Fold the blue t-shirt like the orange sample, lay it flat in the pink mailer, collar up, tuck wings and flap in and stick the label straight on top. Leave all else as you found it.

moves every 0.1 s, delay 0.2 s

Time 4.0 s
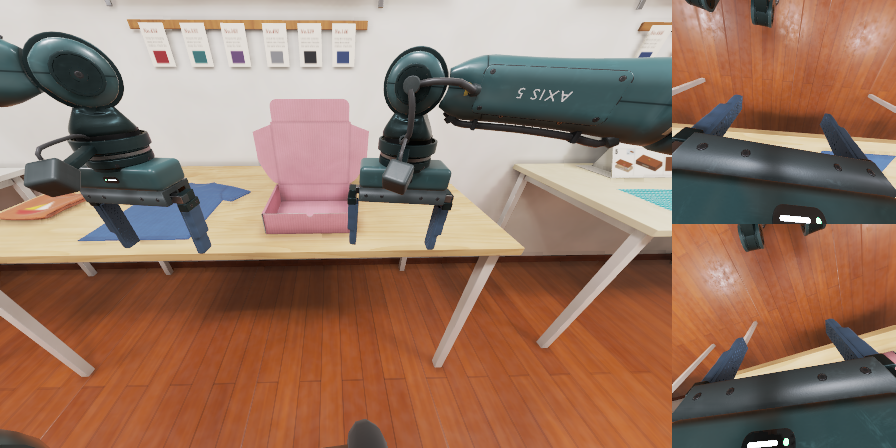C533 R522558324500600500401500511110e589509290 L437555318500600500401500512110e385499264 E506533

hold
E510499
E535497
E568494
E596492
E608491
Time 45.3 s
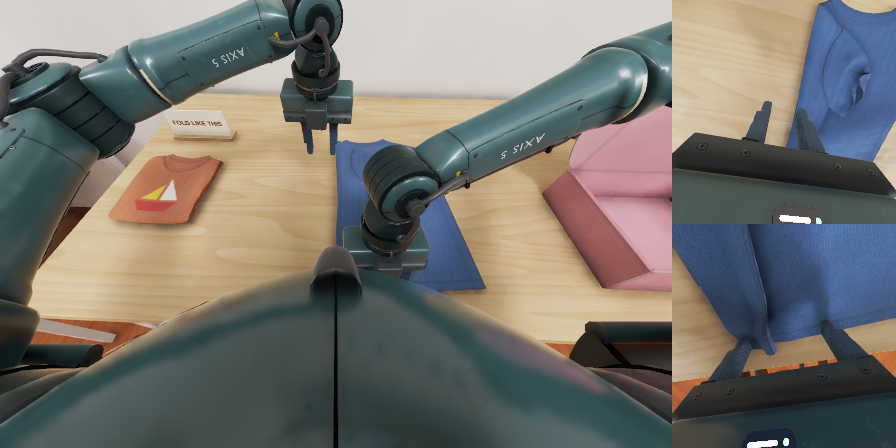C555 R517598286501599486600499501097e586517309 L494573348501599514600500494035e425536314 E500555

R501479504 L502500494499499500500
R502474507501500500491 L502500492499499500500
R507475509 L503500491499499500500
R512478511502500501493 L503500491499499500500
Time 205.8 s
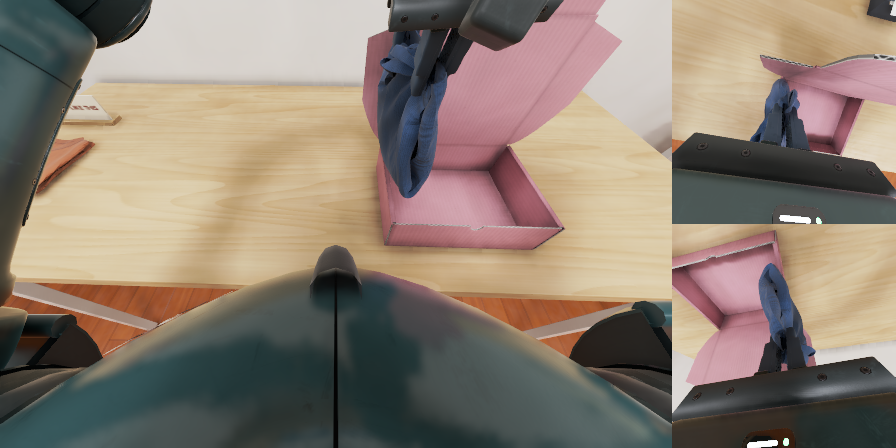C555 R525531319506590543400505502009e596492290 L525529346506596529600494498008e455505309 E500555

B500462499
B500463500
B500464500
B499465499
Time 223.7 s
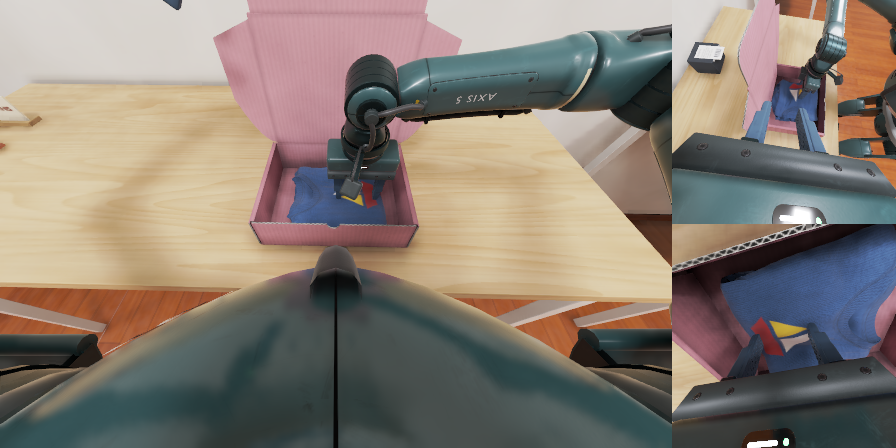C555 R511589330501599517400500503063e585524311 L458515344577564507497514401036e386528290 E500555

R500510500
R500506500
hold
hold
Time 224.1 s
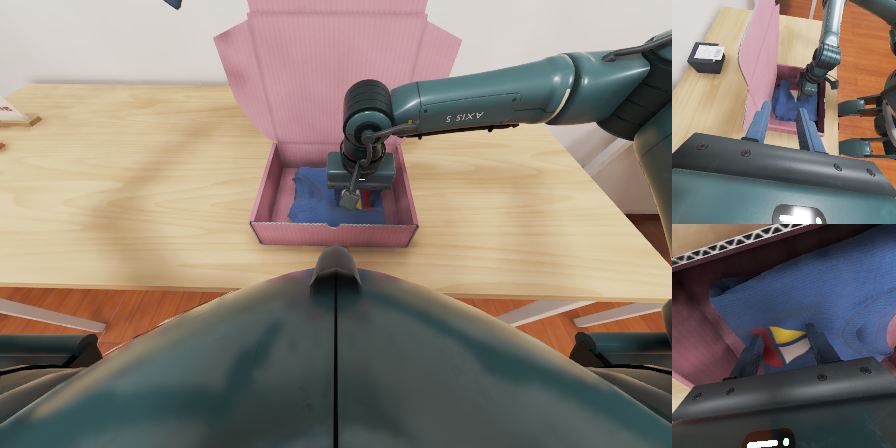C555 R510595330501599517400500503060e584527311 L458515344577564507497514401036e386528290 E500555

hold
R501502500500500500503
hold
hold
R500502500
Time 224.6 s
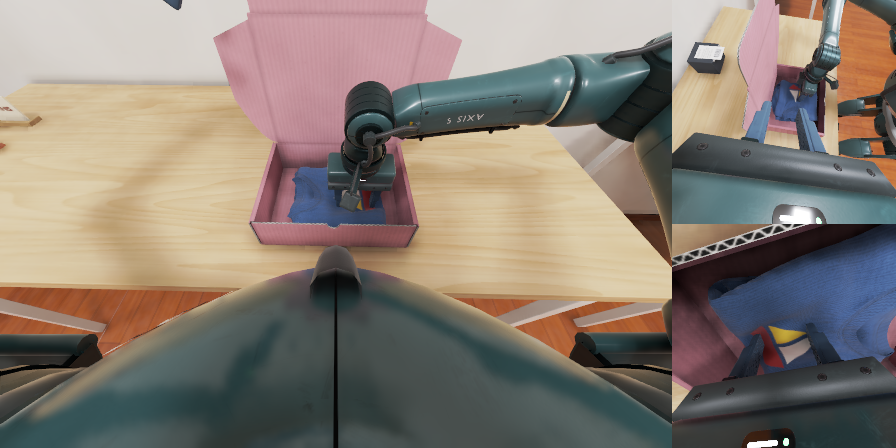C555 R511595330500599517400499503062e584527311 L458515344577564506497514401036e386528290 E500555

hold
R500502500500500499503
R501502501
R501502502500500500504
R502502503
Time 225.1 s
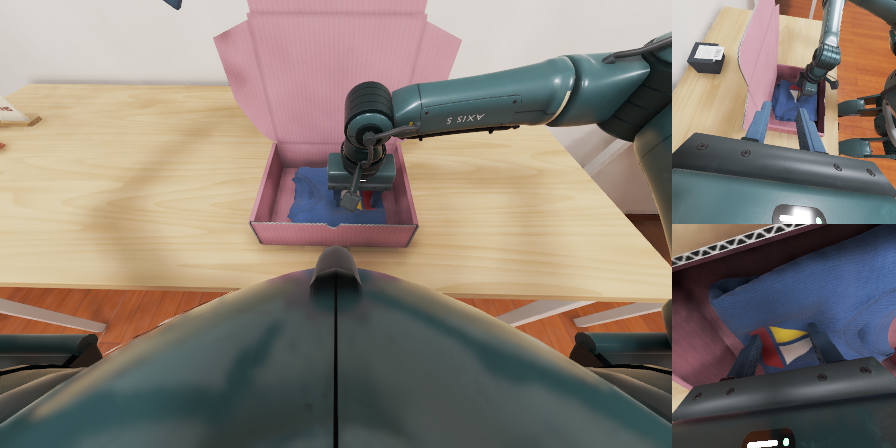C555 R511595330500598517400500502065e584527311 L458515344577564507497514401036e386528290 E500555

R502502503500500499504
R502502503
R502502503500501500503
R503502504500501500500
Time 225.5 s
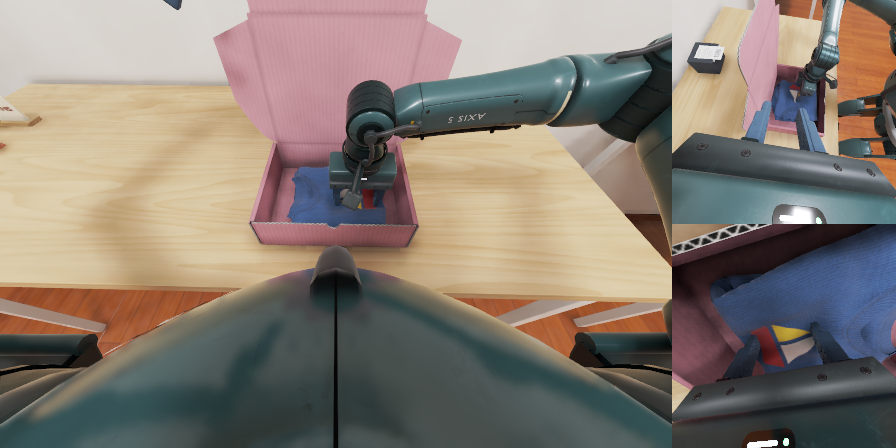C555 R511595331500599517400500502071e585528311 L458515344577564507497514401036e386528290 E500555

R503503504500500499504
R503503503
R503502503
hold
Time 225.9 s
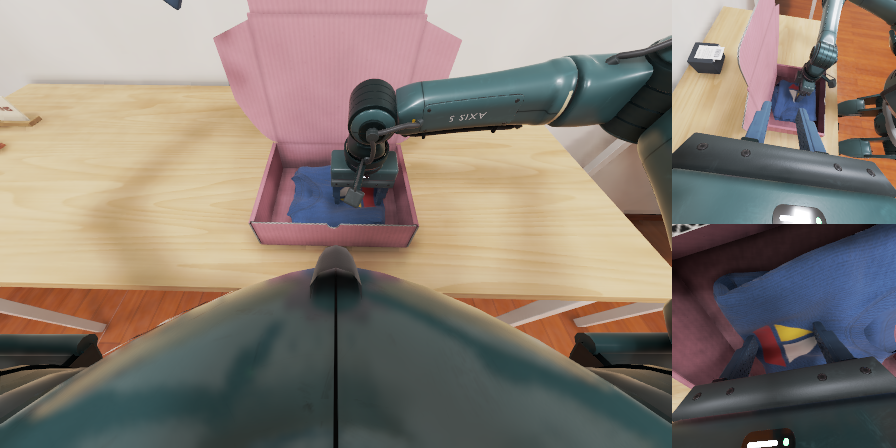C555 R512595332500599517400499502078e585528311 L458515344577564507497514401036e386528290 E500555

hold
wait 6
R501495501
R502486500500500499497
R502476499500500500496
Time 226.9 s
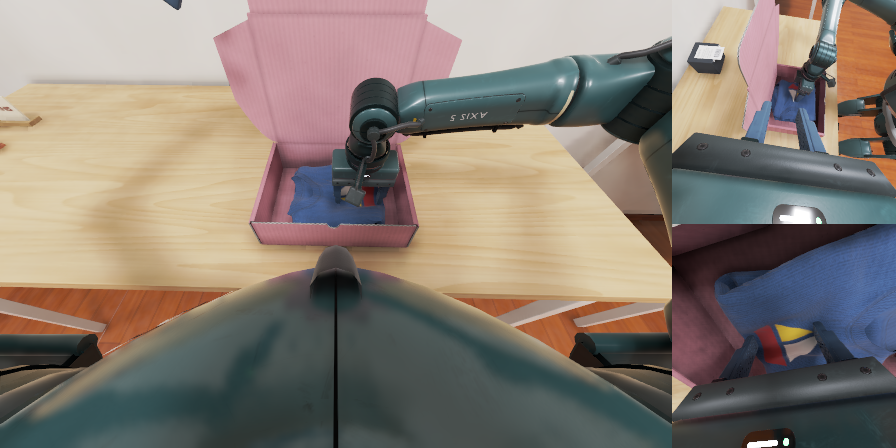C555 R512595333500599517400499502078e586528311 L458515344577564507497514401036e386528290 E500555

R501469498
R503467498
R506467497500500499497
R509468496
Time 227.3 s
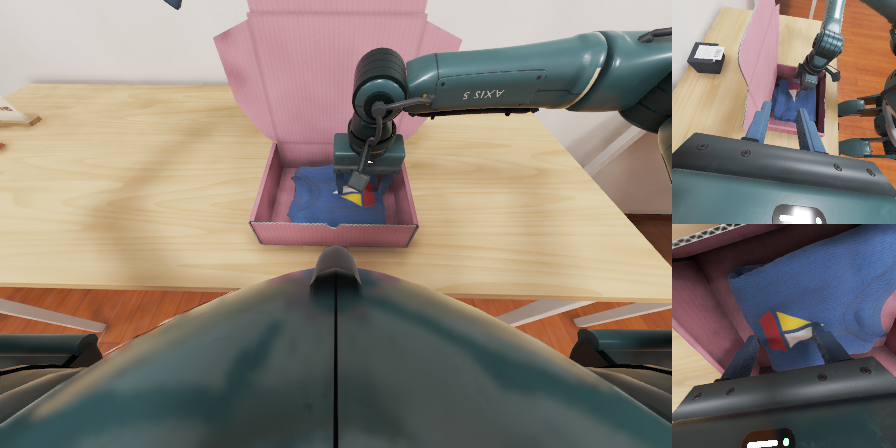C555 R513586333500599517400499502074e587523310 L458515344577564506497514401036e386528290 E500555

R510469496500500500500
R510474497e509487492
R508482498e507489493
R504490499
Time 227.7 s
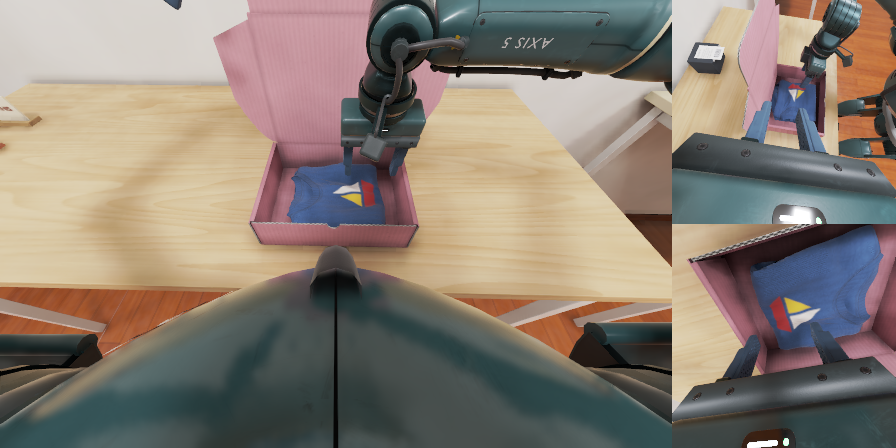C555 R516572331500598517400500502071e590517306 L458515344577564506497514401036e386528290 E500555

hold
hold
hold
R500501500500502500500
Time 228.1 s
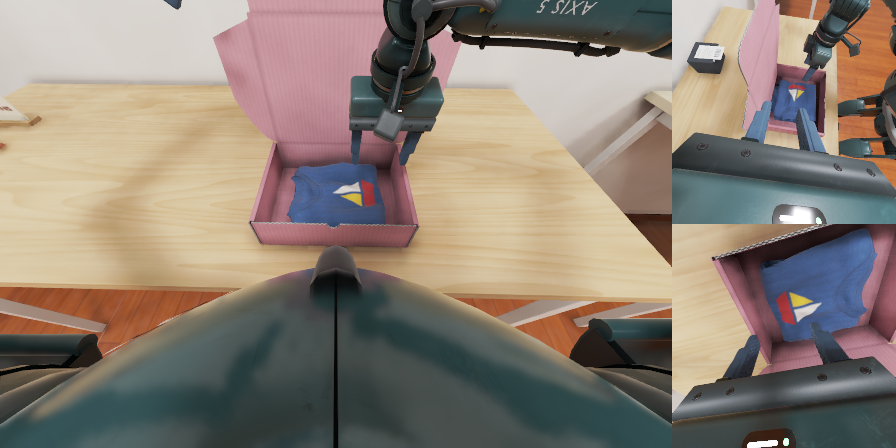C555 R519566331500599517400500502071e592514305 L458515344577564506497514401036e386528290 E500555

R500501500499505501503
R500500500499507501500
R501500500499509502504
R501501500498511502500
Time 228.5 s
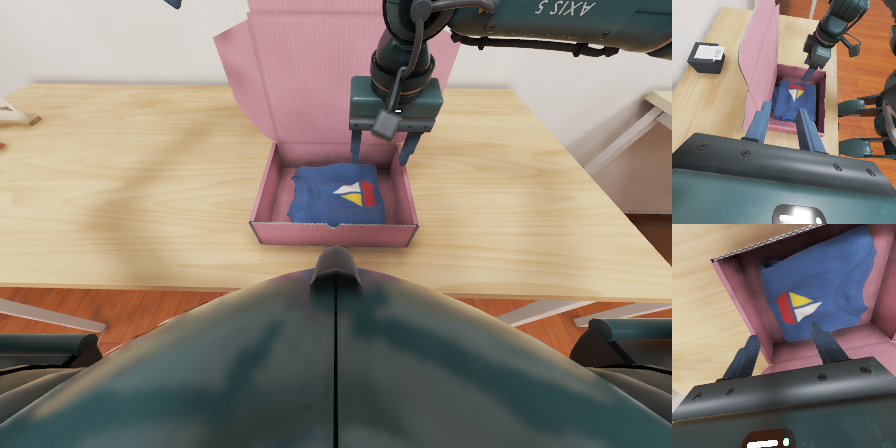C555 R519567331500599517400499506073e592514305 L458515344577564506497514401036e386528290 E500555

R500502500497514502504
R500503500497516503500
R500503500498516503504
R501503500498517503500
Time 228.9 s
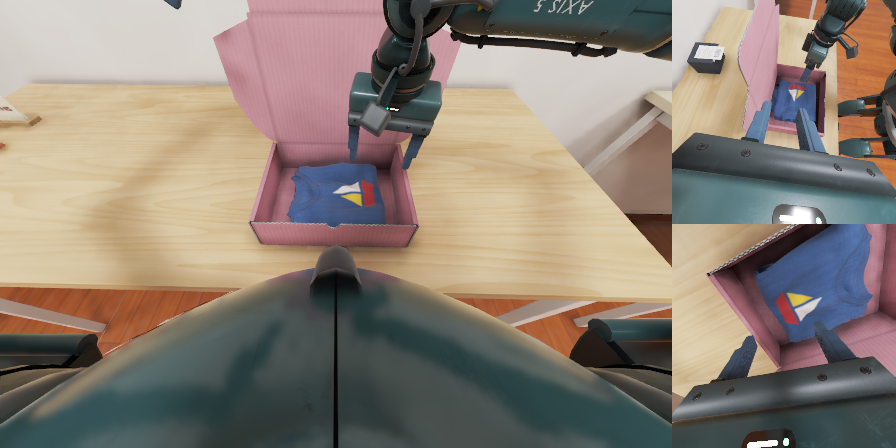C555 R519567331500599514403497523081e592514305 L458515344577564506497514401036e386528290 E500555

R500504500497517503504
R500505501497517504500
R500506501497517504504
R500506501497517503500
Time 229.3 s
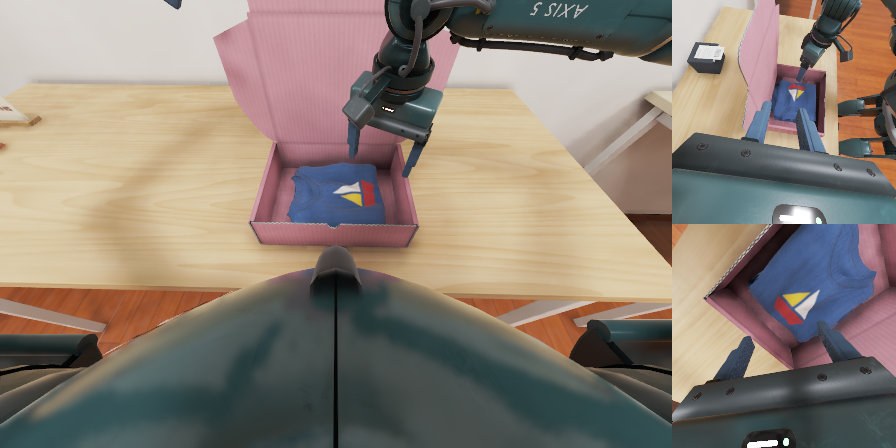C555 R519568331499599510412494547089e592515305 L458515344577564506497514401036e386528290 E500555

R500506501497517503504
R500506501497518503500e502500499
R500507501497518503504
R500507501498517503500
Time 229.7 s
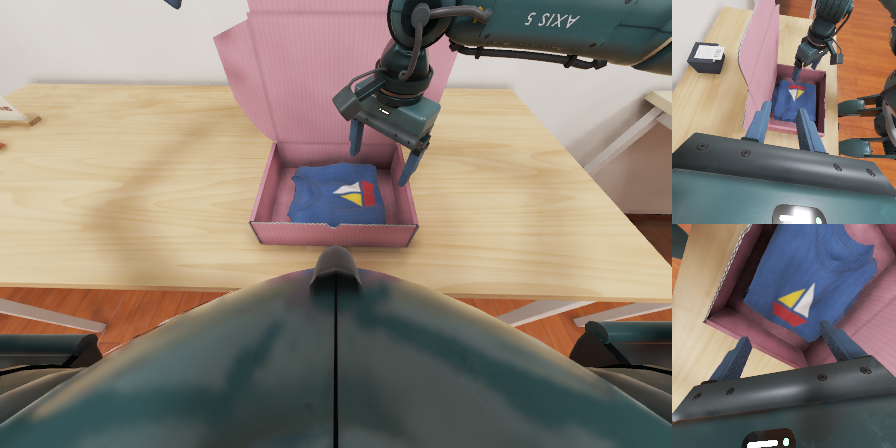C555 R519571331496600506428493569097e593517305 L458515344577564506497514401036e386528290 E500555

R500508501498517503504
R500509501497517503500
R500509502497517503503
R500508502497517503500
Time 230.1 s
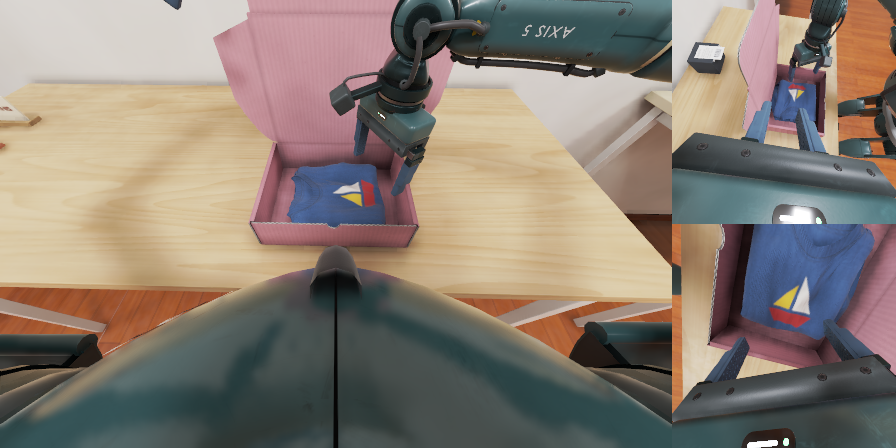C555 R519574332492600504450493586105e594518305 L458515344577564506497514401036e386528290 E500555

R500509501497517503500
R500511502497517503500
R500513502497517502500
R500515502497516501500
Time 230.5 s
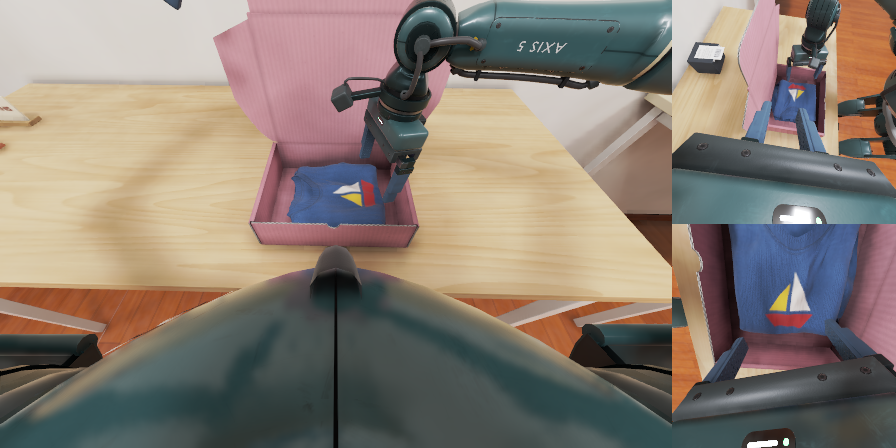C555 R519578332489599502474495597108e596520305 L458515344577564506497514401036e386528290 E500555

R500518502498514501500
R500520501499509501500
R500521500499504501500e500506501
R500520500
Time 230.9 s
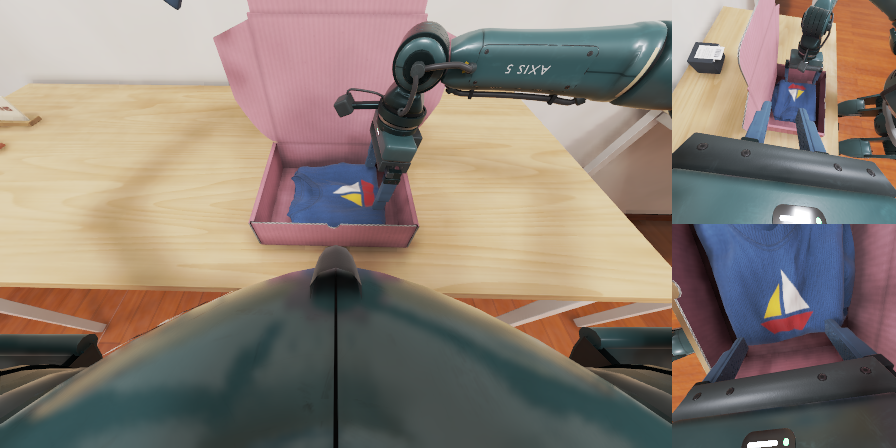C555 R519585333487599501499499600108e596524305 L458515344577564506497514401036e386528290 E500555

R499516500500501500500
R500510500
hold
hold
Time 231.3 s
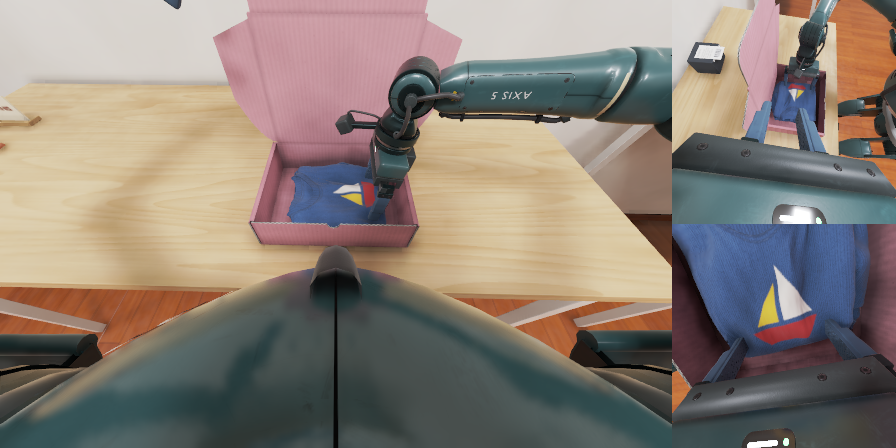C555 R519593333486599500503500600108e596527306 L458515344577564506497514401036e386527290 E500555

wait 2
R500502500
R501505500
R501505500
R500504500
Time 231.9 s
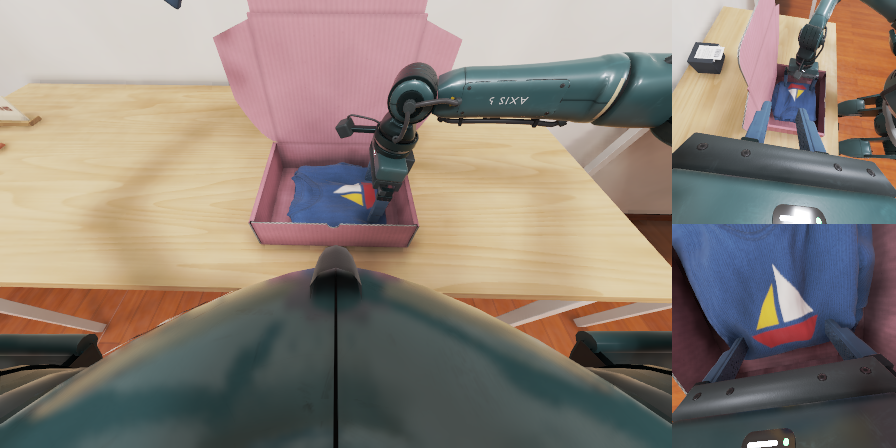C555 R519595333486599500503500600108e596527306 L458515344577564506497514401036e386527290 E500555

hold
hold
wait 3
R500488500
R501473500500500500495
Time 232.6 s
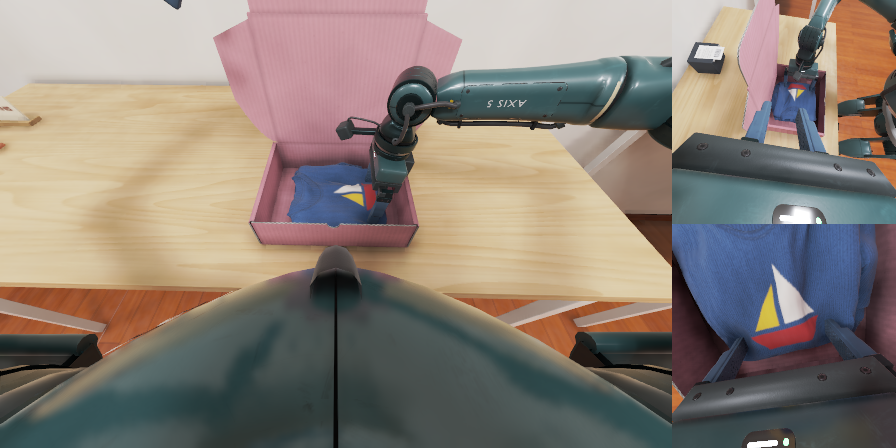C555 R519595333486599500503500600108e596528306 L458515344577564507497514401036e386528290 E500555

R501459500501499501500
R502451499501499502489
R506449498500500503500
R510451497500500504494
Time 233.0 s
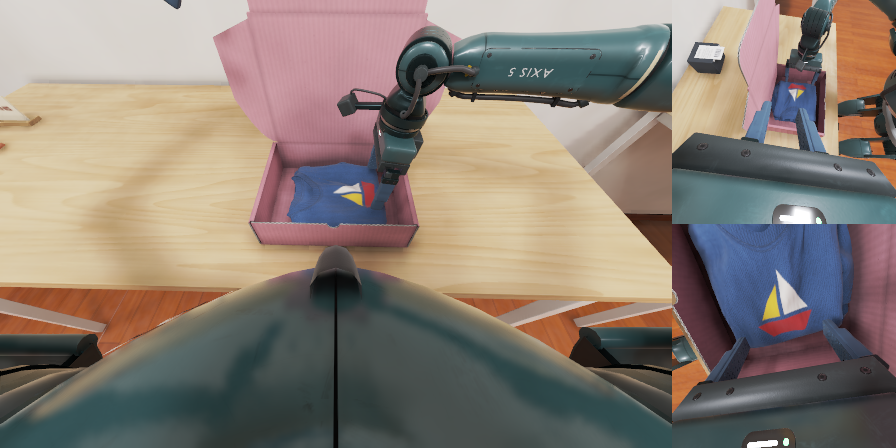C555 R519582333485599501503500600099e597523304 L458515344577564506497514401036e386528290 E500555

R512458497500500503500e512484487
R511467497500500502500e509486489
R506481499
hold
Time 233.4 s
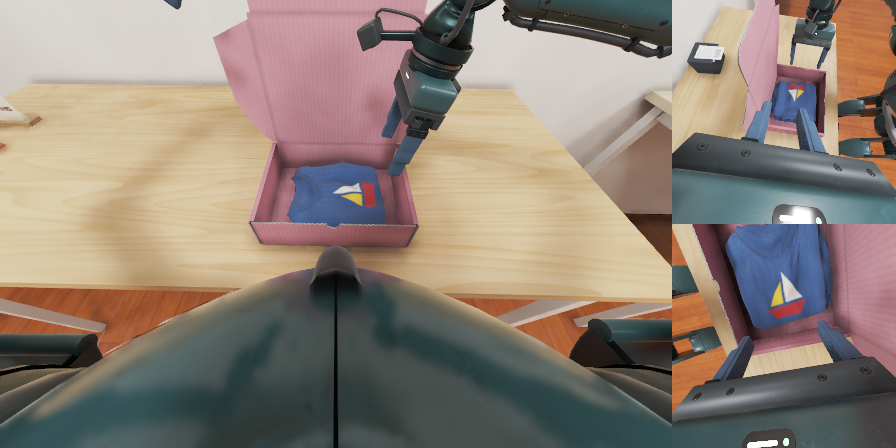C555 R524562332480598501503500600090e602516299 L458515344577564506497514401036e386528290 E500555

hold
R500501500
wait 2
L501492510498500499500
L503485521495500497500
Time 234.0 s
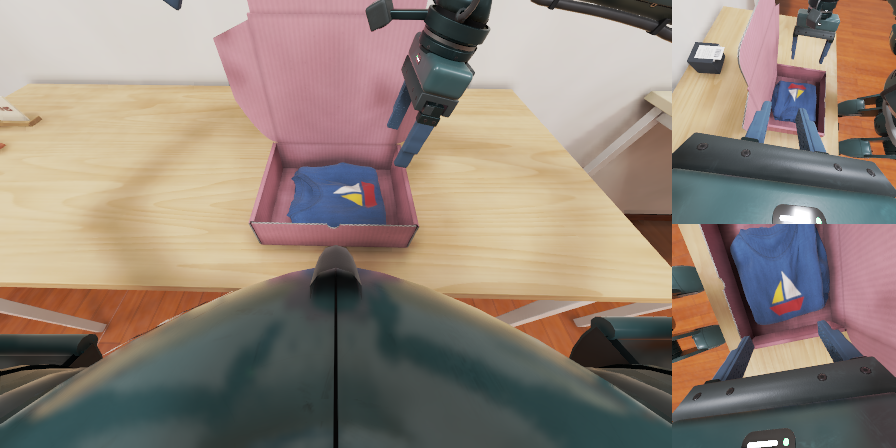C555 R525559332480598501503500600090e603514298 L458515344577564506497514401036e386528290 E500555

L506486527493500496500
L507489528493500496500
L510492527494500496500
L513495524495500497500
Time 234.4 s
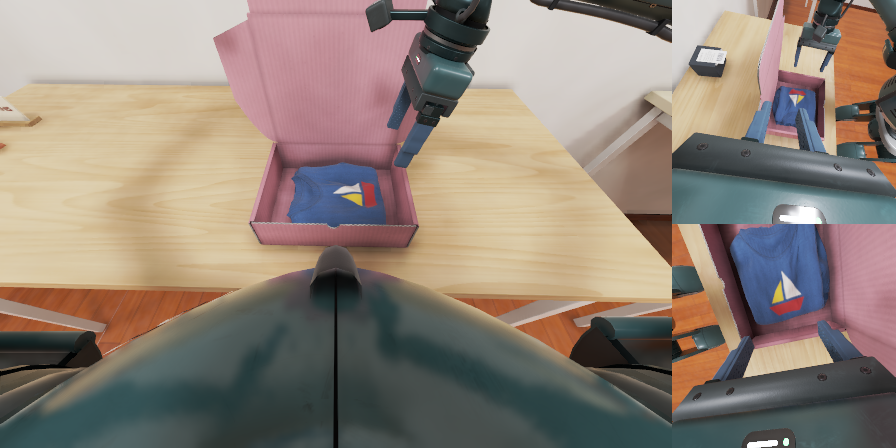C555 R525559332480598501503500600090e603514298 L459510352579561502497507400036e393524296 E500555

L509498515
hold
hold
hold
